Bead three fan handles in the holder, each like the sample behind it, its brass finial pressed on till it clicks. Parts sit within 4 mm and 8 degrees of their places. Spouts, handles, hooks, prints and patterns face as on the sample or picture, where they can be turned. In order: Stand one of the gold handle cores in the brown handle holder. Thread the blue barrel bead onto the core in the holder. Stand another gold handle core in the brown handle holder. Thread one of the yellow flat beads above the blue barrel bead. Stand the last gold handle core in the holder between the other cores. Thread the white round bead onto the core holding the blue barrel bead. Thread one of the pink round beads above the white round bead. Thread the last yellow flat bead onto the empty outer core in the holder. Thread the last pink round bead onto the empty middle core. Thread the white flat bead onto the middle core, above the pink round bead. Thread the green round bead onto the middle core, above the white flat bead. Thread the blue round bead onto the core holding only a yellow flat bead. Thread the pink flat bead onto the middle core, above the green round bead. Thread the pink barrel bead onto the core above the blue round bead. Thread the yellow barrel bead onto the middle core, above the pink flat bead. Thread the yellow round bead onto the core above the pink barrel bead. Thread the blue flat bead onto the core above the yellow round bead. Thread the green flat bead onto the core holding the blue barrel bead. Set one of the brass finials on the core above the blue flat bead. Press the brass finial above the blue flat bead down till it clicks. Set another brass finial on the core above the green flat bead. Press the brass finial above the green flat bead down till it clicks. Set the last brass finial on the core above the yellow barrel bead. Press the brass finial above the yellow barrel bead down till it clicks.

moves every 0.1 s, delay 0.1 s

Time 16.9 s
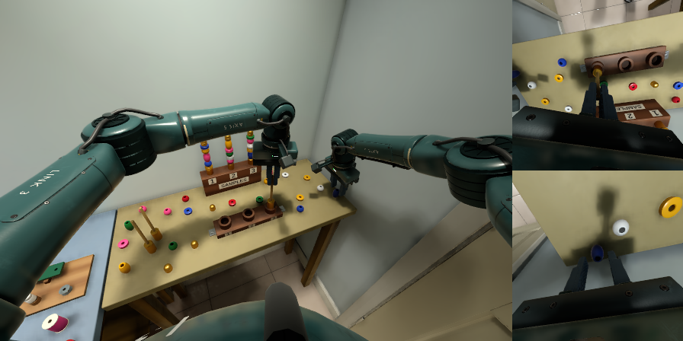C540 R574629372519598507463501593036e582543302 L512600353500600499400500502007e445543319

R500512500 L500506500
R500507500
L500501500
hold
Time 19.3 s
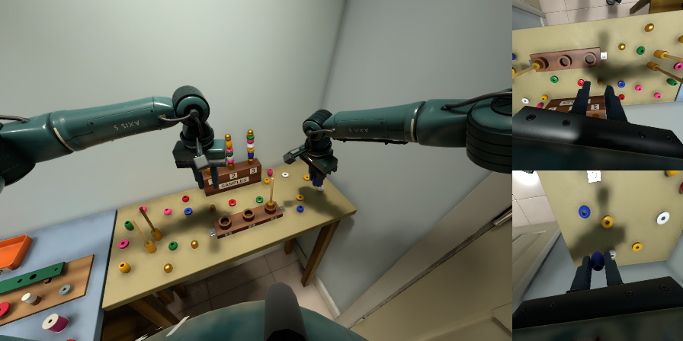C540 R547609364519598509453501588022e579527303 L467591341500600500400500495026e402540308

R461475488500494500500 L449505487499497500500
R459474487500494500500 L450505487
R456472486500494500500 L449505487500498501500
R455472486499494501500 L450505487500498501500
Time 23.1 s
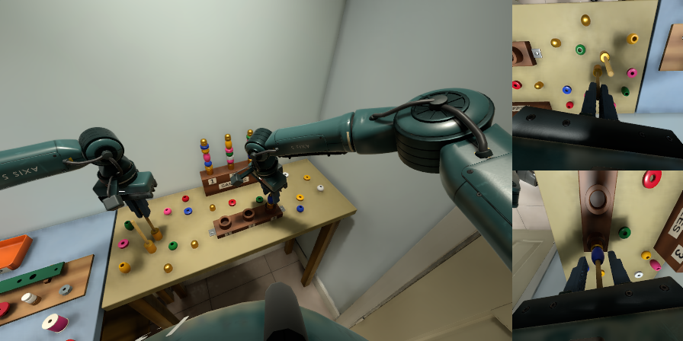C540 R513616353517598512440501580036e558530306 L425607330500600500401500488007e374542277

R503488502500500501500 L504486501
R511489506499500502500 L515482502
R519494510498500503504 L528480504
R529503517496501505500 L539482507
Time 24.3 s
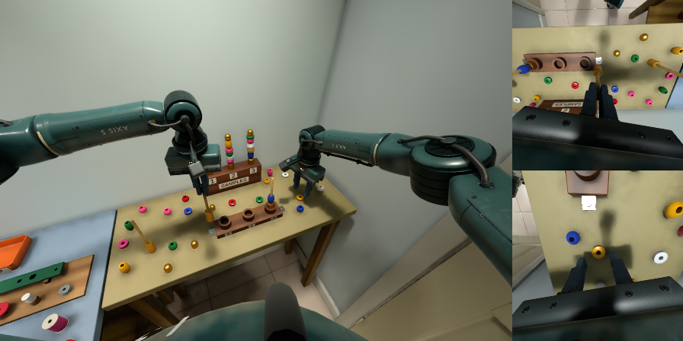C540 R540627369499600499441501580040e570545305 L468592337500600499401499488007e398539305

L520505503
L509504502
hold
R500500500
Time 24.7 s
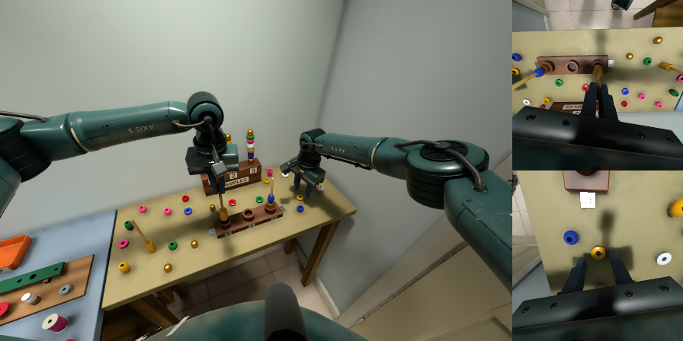C540 R541628369500600499440500580040e570547305 L476593339500600500401500488007e407540310

hold
L500501500
L500505500
L500510500
L500511500
L500510500
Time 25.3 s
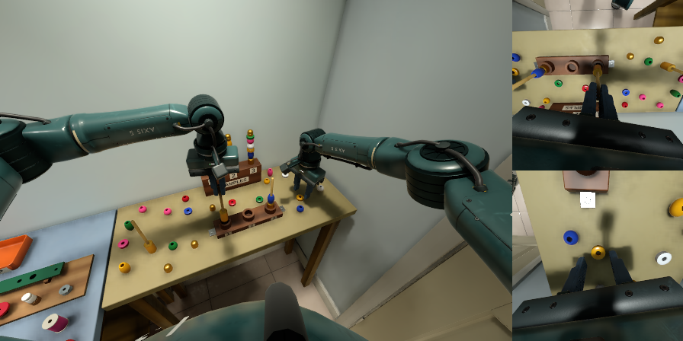C540 R541628369500600499441500580040e570547305 L476594339500600500401500488007e407541310

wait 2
L500500500
hold
R500501500
R500506500 L500503500
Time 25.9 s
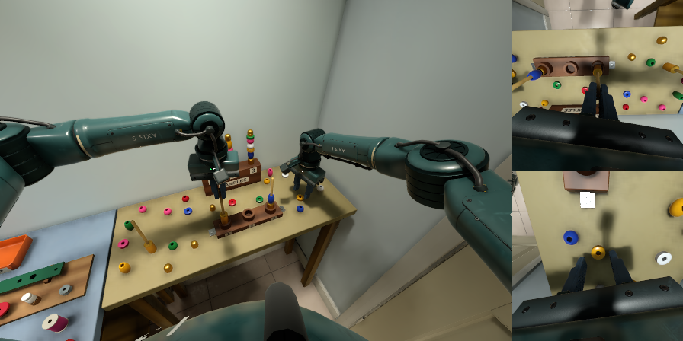C540 R541628369500600499441500580040e570547305 L476598339500600500401500488007e407542310

R499511500 L500505500
R499514500 L500507500
R500513500 L500506500
R500510501 L500506500
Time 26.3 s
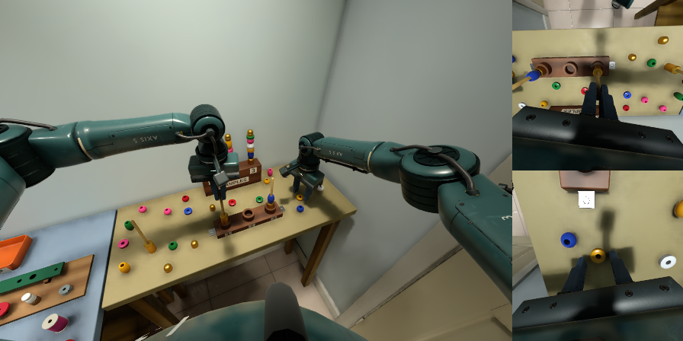C540 R540632369500600499440500580040e568550305 L476599339500600500401500488007e407543310

R500507500 L500506500
R500504500
hold
hold
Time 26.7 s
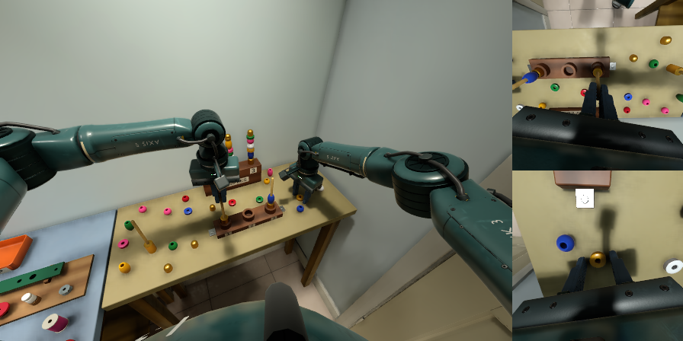C540 R540635369500600499441500580040e567552305 L476602339500600500401500488007e407544310

R500500500500500500483 L500500500500501500519
hold
hold
hold
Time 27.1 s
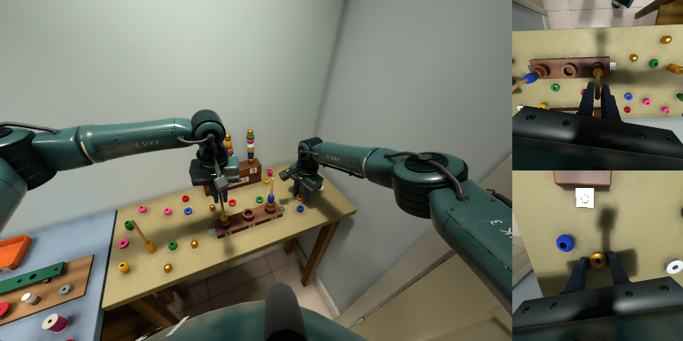C540 R540635369500600499440500580031e567552305 L476602339500600500401500489017e407544310

R500500500500500500494
hold
R500499500 L500499500
R500495500 L500492500
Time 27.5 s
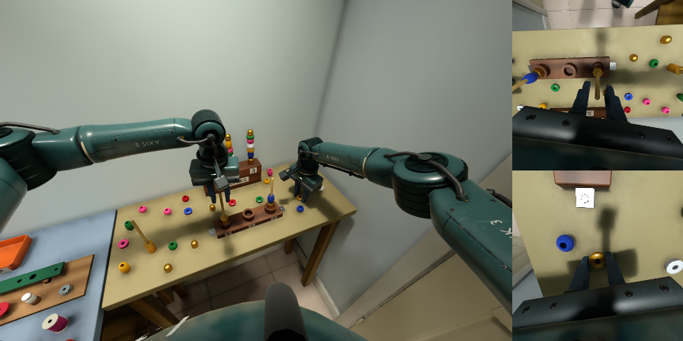C540 R540635369500600499440500580026e567552305 L476602339500600500401500489026e407544310

R499489500 L499482500
R496480498 L498472499
R492473495 L495469497
R487467492 L486476494
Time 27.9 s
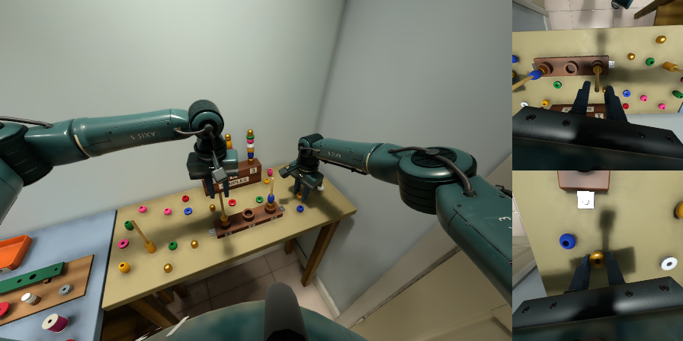C540 R540631369500600500441500580026e568549305 L476595338500600500401500489026e406541310

R484465490e506471501 L475487492
R480463489 L464498488
R479463488 L456505484
R478462487 L452508482
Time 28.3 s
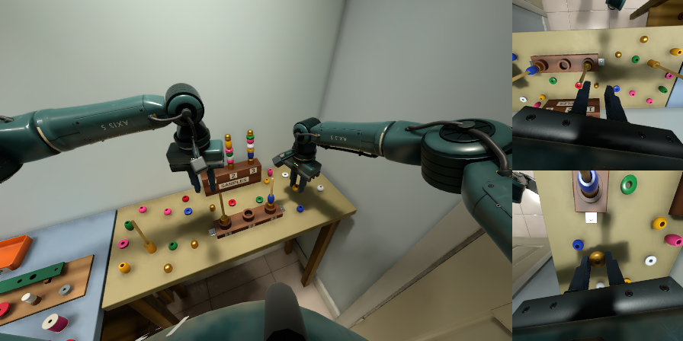C540 R533617365500600500440500580026e571537305 L466589335500600500401500489026e397538305

R477461487 L451508483
R476459486 L451508483
R475459485 L452508483
R474461486 L453508483
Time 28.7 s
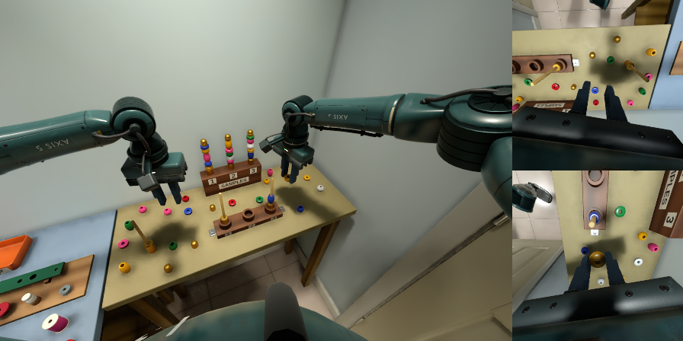C540 R524600360500600499441500580026e571527304 L446592328500600500401500489026e381540289

R476465486 L456508484
R480475488 L465506487
R487486492 L476504492
R493496496 L489502496
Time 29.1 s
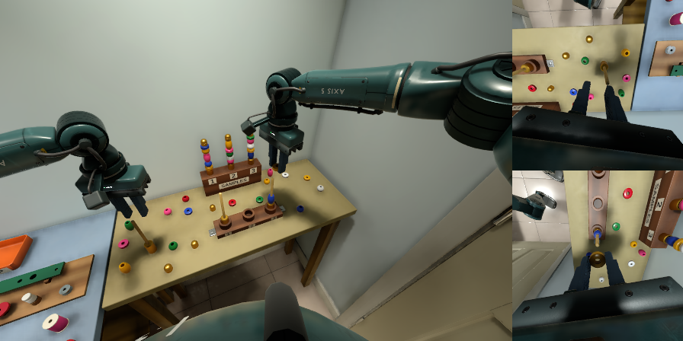C540 R514586354500600499441500580026e568519303 L428595322501600500401501489026e372540272

L497501499
L500500500
R500500501
hold
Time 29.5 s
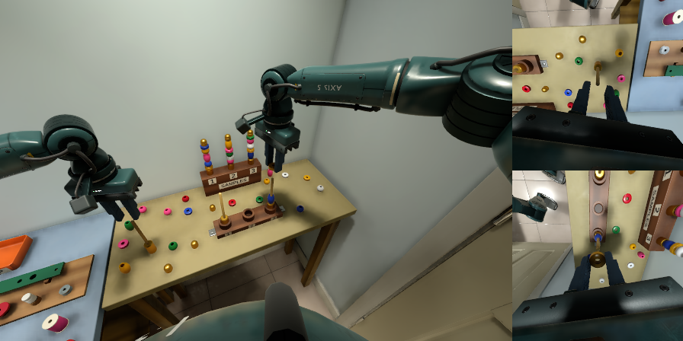C540 R512585353500600499441501580026e567518303 L425596320500600500401500489026e370540269

R500500500
R500502500 L500501500
R500510500 L500504500
R500519500 L500509500
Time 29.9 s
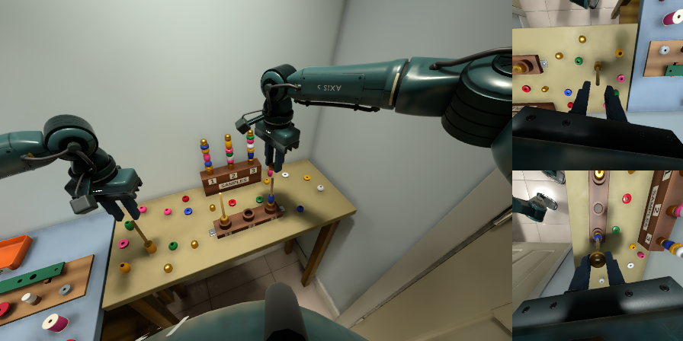C540 R512585353500600499441501580026e567518303 L425596321500600500401500489026e370540269

R500523500e498507502 L500511500
R500519500 L500511500
R500514500 L500511500
R500512500 L501511500
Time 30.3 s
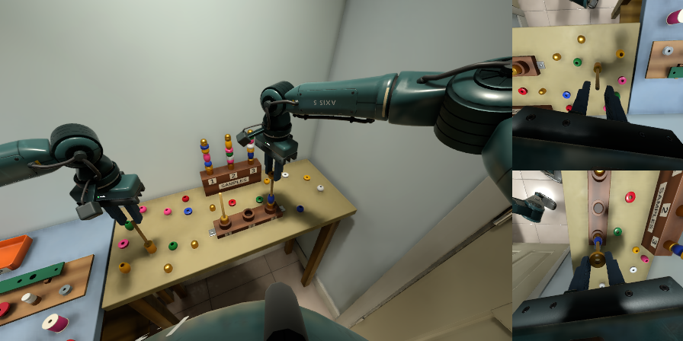C540 R512593353500600499441501580026e566521304 L425600320500600499401500489026e370541269

R500515500 L500510500
R500520500 L500509500
R500523500 L500507500
R500525500 L500505500
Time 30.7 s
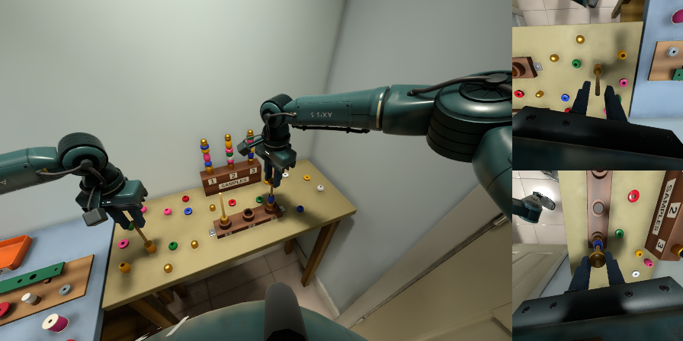C540 R512601353500600499441501580026e566524305 L425604320500600499401500489026e370542269

R500524500 L500504500
R500522500 L500504500
R500517500 L500504500
R500512501 L500503500
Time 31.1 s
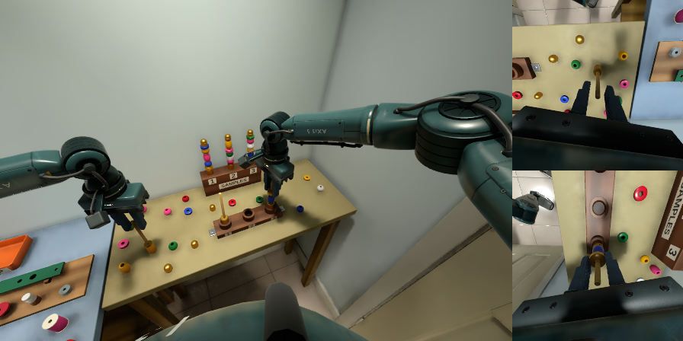C540 R512610353500600499441501580026e565530306 L425606320500600499401500489026e371542269

R500507500
hold
hold
R500499500500500500514 L500500500500500500474
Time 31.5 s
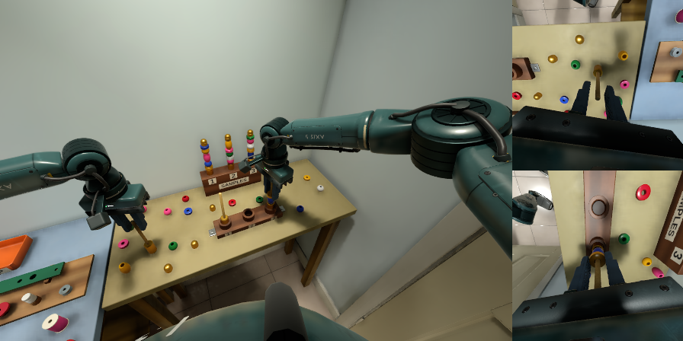C540 R512613353500600499441501580026e565532306 L425607320500600500401500489026e371542269

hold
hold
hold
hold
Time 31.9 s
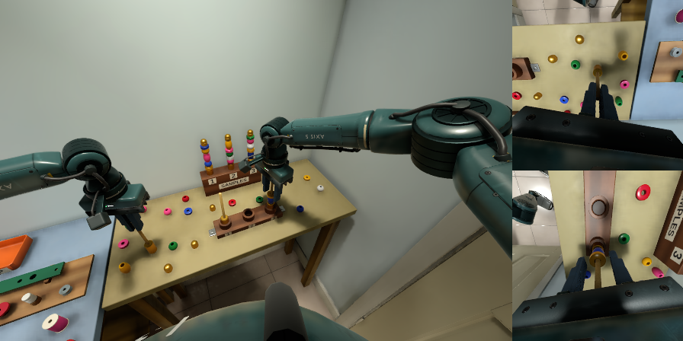C540 R512613353500600499441501580040e565532306 L425607320500600500401500489007e371542269

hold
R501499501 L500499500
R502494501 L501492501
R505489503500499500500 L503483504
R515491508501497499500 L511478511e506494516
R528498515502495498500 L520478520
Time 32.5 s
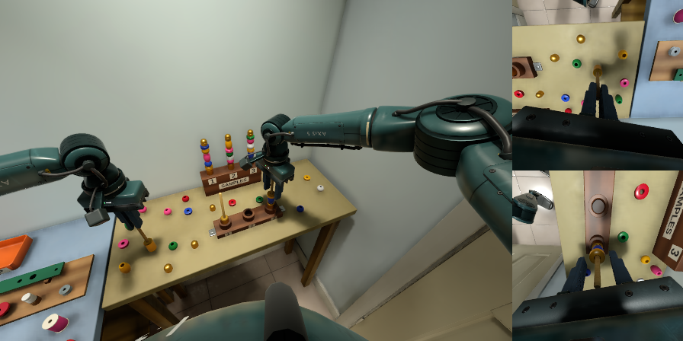C540 R513610354500600499440501580040e565531306 L425603321500600500401500489007e371542270

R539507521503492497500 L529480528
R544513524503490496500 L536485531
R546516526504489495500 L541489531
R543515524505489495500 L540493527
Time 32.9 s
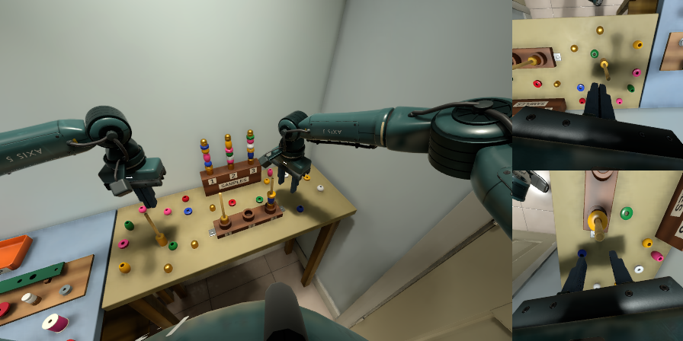C540 R525611360503600503433500575040e571533305 L434596330500600499401500489001e378540284

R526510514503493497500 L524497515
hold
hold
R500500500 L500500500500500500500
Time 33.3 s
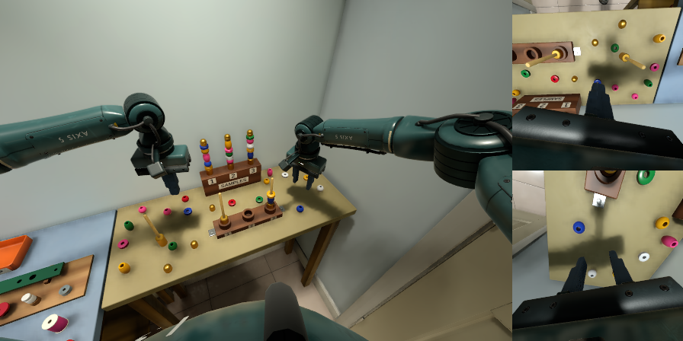C540 R539616368507599508425500566040e574536305 L447593338500600499401500489000e386540295

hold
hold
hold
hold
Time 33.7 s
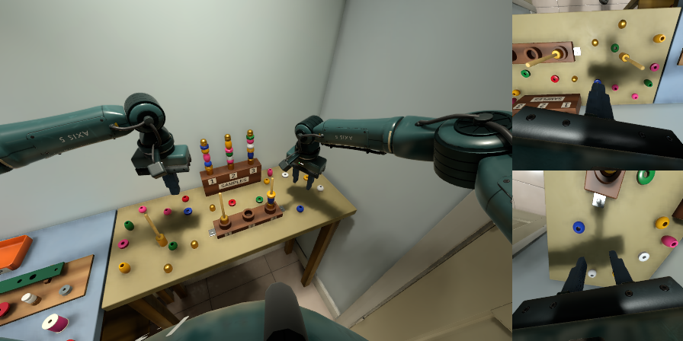C540 R539616368507599508425500566040e574536305 L448593338500600499401500489000e387540295

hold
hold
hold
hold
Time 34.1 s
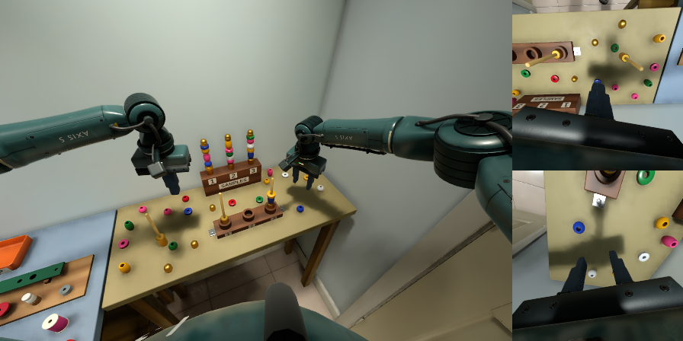C540 R539616368508599508425500566040e574536305 L448593339500600499401500489000e387540295

R506502503500499500500 L492501494500500500526
R514506508501497499500 L483502486
R525510514502495498500 L472504478
R534513519504492497500 L466505473
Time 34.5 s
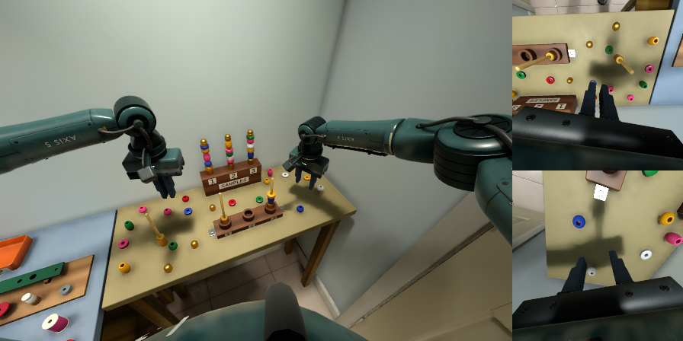C540 R543618370508599509423501564040e575537305 L443594335500600499401500489013e384541292

R538515521505491497500 L469505476
R537515520504491497500 L478503482
R529511516503493498500 L489501491
R520508512502496499500
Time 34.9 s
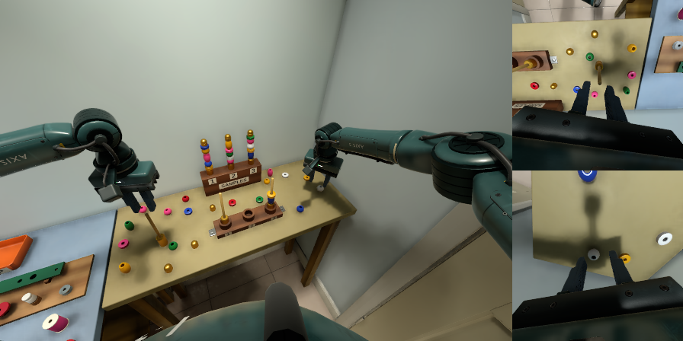C540 R558624378511598516415501553040e577543304 L431596326500600500401500489026e374541278

R509504506
hold
hold
R500500500
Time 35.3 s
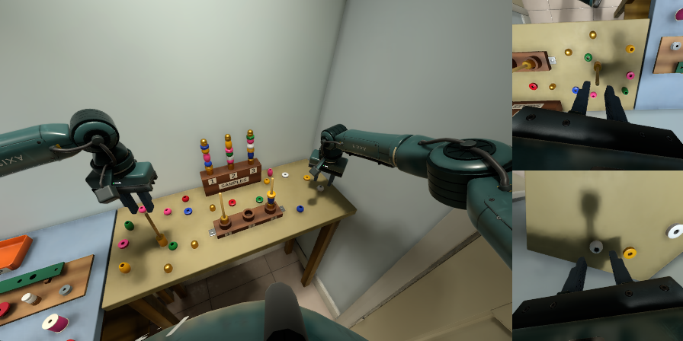C540 R562625381510598517414500551040e577546304 L431596326500600499401500489026e374541277

L500502500
L500509500
L500517500500499500500
L500520500
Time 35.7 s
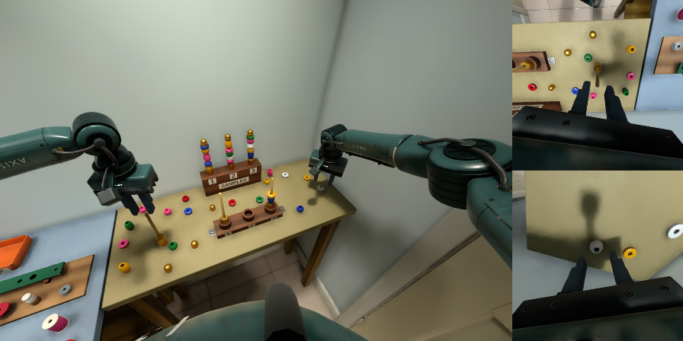C540 R562625381511598517414500552040e577546304 L431598326500600499401500489026e374541277

L500520500
L500517500
L500513500
L501507500
